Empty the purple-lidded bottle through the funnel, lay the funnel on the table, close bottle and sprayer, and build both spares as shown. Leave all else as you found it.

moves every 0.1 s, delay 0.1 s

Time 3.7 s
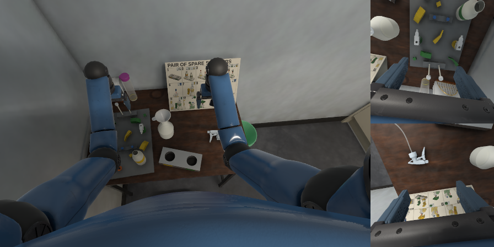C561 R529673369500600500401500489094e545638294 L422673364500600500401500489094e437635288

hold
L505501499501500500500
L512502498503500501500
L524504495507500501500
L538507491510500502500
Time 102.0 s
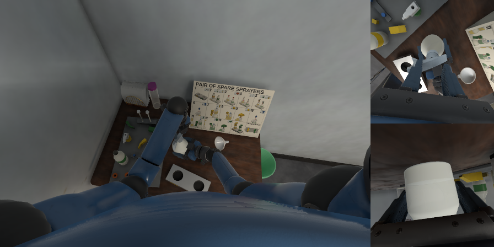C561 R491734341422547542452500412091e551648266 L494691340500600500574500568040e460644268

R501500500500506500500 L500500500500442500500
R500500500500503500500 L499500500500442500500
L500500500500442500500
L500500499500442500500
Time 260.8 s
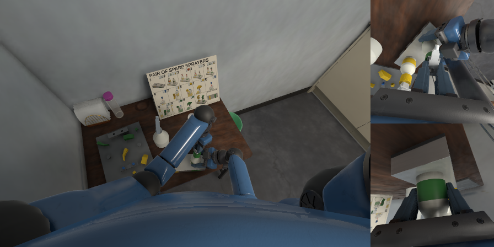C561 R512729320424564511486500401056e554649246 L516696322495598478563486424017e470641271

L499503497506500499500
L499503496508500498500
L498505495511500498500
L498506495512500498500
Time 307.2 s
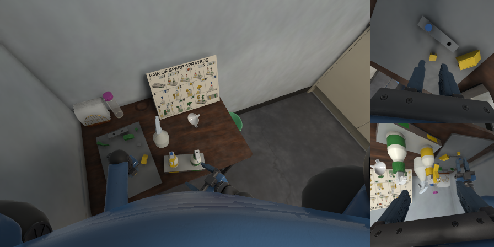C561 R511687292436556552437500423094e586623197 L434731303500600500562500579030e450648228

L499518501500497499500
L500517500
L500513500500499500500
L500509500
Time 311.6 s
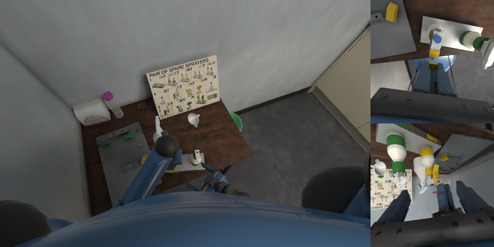C561 R511687292436556552437500422094e586623197 L486694303499600501600500507015e445649236

L500509500
L499509500
L499508500
L500508500
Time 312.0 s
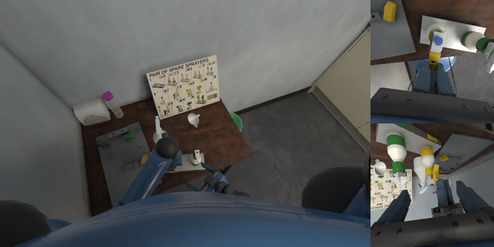C561 R511687292436556552437500423094e586623197 L486698303499600501600500507015e444649235

L500506500
L500503501
L500502501
L500502500
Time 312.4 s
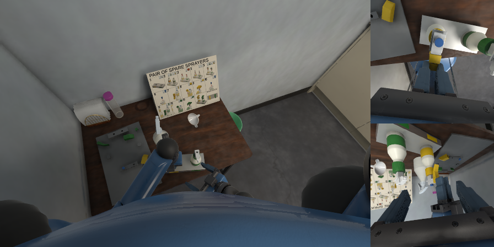C561 R511687292436556552437500423094e586623197 L486700303500600501600500507015e444649235

L500501500
L500500501
L500499501
L500498500
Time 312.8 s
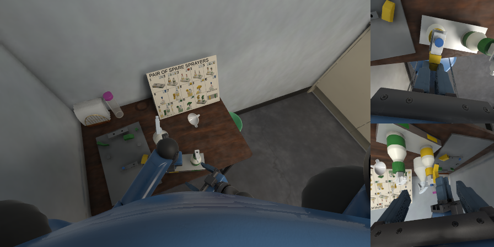C561 R511687292436556552437500422094e586623197 L486700303500600501600500507015e444649235

L500498500
hold
L500499500501501500500
hold
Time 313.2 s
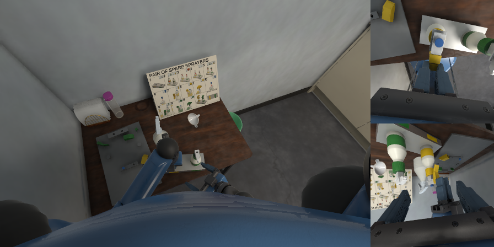C561 R511687292436556552437500423094e586623197 L486699303500600501600500507015e444649235

hold
hold
hold
L500501500
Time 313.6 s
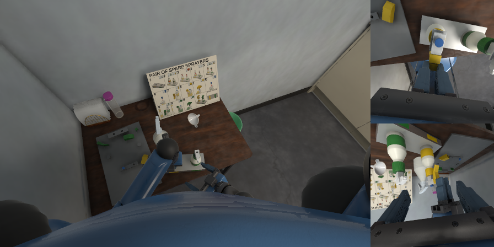C561 R511687292436556552437500423094e586623197 L486699303499600501600500506015e444649235

hold
hold
L500500501500500500514
L500500501500500500511
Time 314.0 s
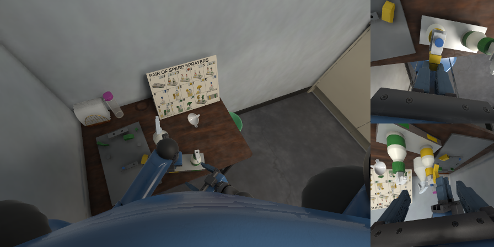C561 R511687292436556552437500422094e586623197 L486700303500600501600500506015e444649235

hold
hold
hold
hold
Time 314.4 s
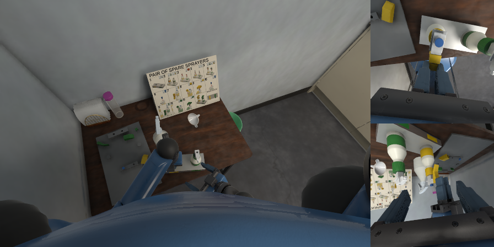C561 R511687292436556552437500422094e586623197 L486700303500600501600500506015e444649235

hold
hold
hold
L500496499
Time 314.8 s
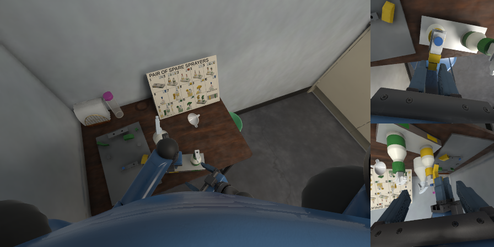C561 R511687292436556552437500422094e586623197 L486700303500600501600500506026e444649235

L500492499500499500500
L499488500500495500500
L498484501500490500504
L495484502500482499500
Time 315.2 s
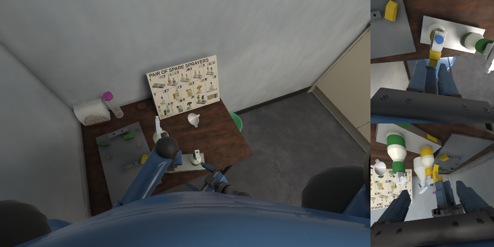C561 R511687292436556552437500422094e586623197 L486695303500600501599500514026e444649235

L491487503500473498509
L486493504500465497500
L482498505500459495503
L478503506500457494500
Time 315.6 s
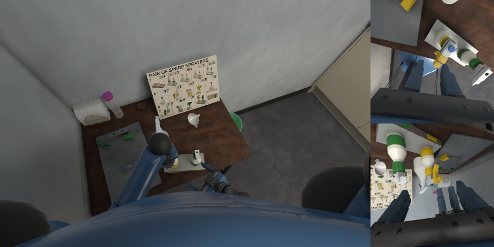C561 R511687292436556552437500422094e586623197 L481691304503600502584496554038e444649234

L476506507500457494500
L475508507500457493500
L474511507499457492500
L473513508499457493500
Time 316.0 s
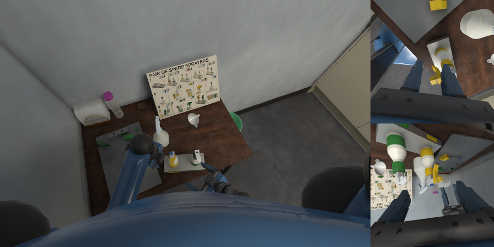C561 R511687292436556552437500422094e586623197 L470694307511599506533490594038e444648228

L473516508498457493500
L474518508498457493500
L474520508498457494500
L475523509498457495500
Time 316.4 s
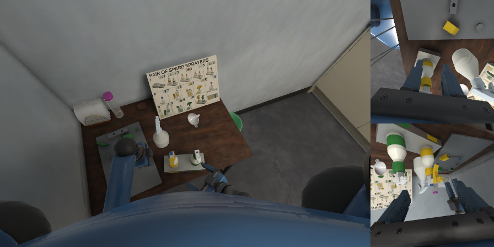C561 R511687292436556552437500422094e586623197 L459701311517598513467493594038e446648224

L476527509499457496500
L479531510499457497500
L481535510499457498500
L485535510500461499500
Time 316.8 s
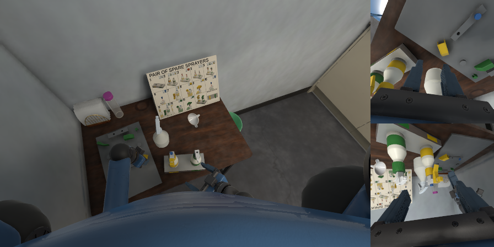C561 R511687292436556552437500422094e586623197 L449714315512597520416499554038e449648224

L489533509500467499500
L494525507500477500500
L497516505501486500500
L499508502501493500500
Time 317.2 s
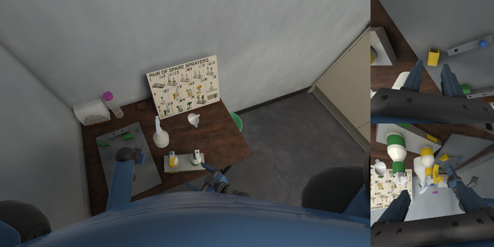C561 R511687292436556552437500423094e586623197 L444727318504597523401501513038e448648228

hold
hold
L500502500
L500506501
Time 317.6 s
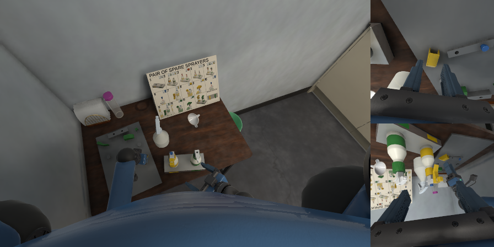C561 R511687292436556552437500422094e586623197 L444728319503597524400501509038e448648228

L500511503
L501514504500500501500
L501517504
L500517504
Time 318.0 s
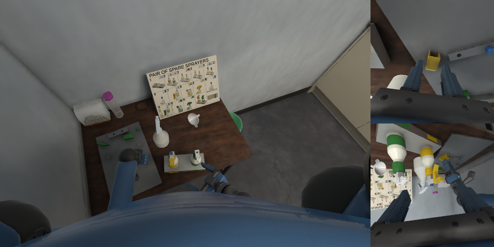C561 R511687292436556552437500423094e586623197 L444734320502597524400500509038e448649231

L500514503
L501510502
L501506502
L500503501
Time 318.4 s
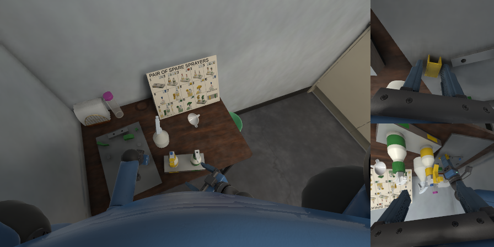C561 R511687292436556552437500423094e586623197 L445740321502597524400500509038e448649234

L500502500
hold
hold
L500499500500501500480
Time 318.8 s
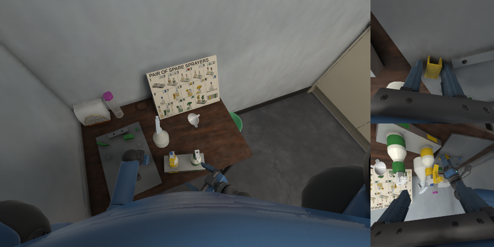C561 R511687292436556552437500423094e586623197 L445740321502597524400500509038e447649235

hold
hold
hold
hold
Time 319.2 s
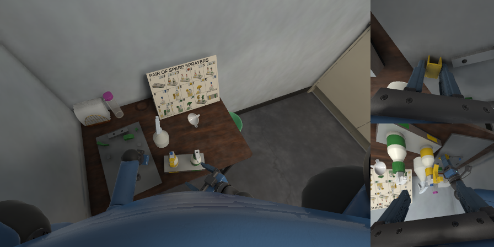C561 R511687292436556552437500422094e586623197 L445740321502597524401500510025e447649235

hold
hold
hold
L500497500500500500490
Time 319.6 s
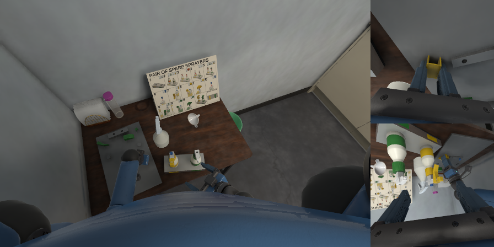C561 R511687292436556552437500422094e586623197 L445740321502597524401500510024e447649235

L500492500
L501483500500499500500
L504473500
L510462500500498500500
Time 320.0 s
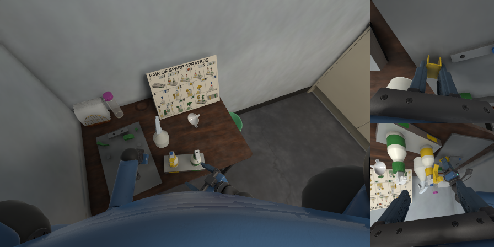C561 R511687292436556552437500422094e586623197 L445735321502597524400500509024e448649233

L516454500
L524450501500498500500
L530449500499497500500
L535451499499497499500
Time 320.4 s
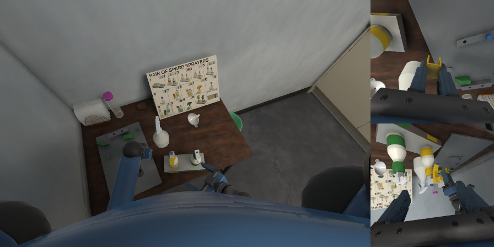C561 R511687292436556552437500422094e586623197 L453714322501597524400499506024e447648228

L539453498500497499500
L543457496500496500500
L545463494499495500500
L542473493499495499500
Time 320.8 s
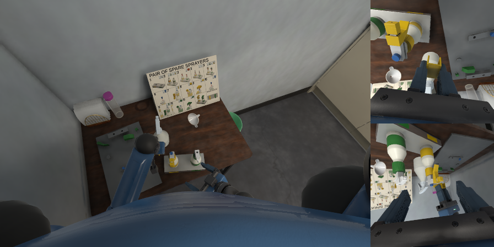C561 R511687292436556552437500422094e586623197 L473693320499597524400499499024e444649232

L536483494500495499500
L526492495500496499500
L516499496500497499500
L507501498
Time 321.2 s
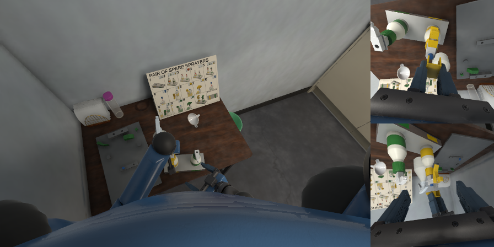C561 R511687292436556552437500423094e586623197 L484688318498597524400500494024e445649236

hold
L500500500
hold
hold
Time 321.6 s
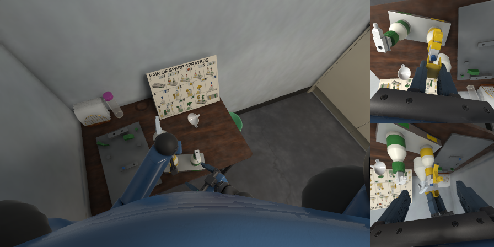C561 R511687292436556552437500423094e586623197 L485689317499597524400500493024e445649237

L500501500
L500502500
L499503500499501500500
L499504500
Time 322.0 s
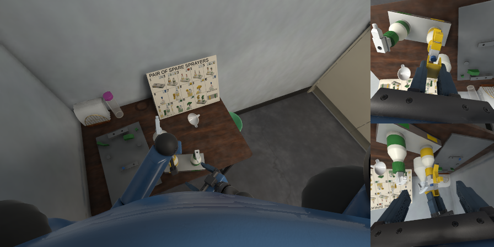C561 R511687292436556552437500422094e586623197 L485689317499597524400500493024e445649237

L500506501500501500500
L500508500
L500509500
L500509500
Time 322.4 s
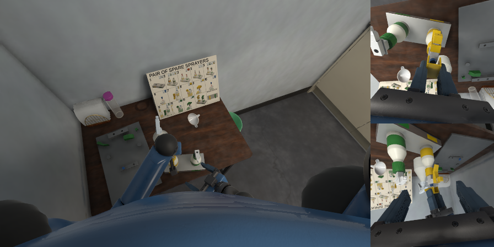C561 R511687292436556552437500422094e586623197 L485692317499597524400500494024e445649236

L500510500
L500510500
L500509500
L499508499
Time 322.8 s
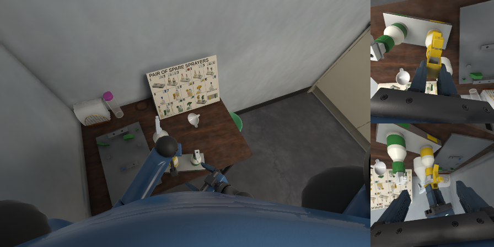C561 R511687292436556552437500423094e586623197 L485697318499597524400500494024e445649236

L500505500
L500503500
L500503500
hold
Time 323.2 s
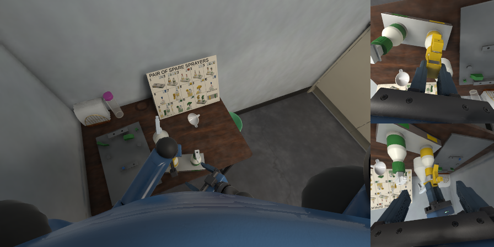C561 R511687292436556552437500422094e586623197 L485699318499597524400500494024e444649236

L500501500
L500500500
L500499500
L500498500
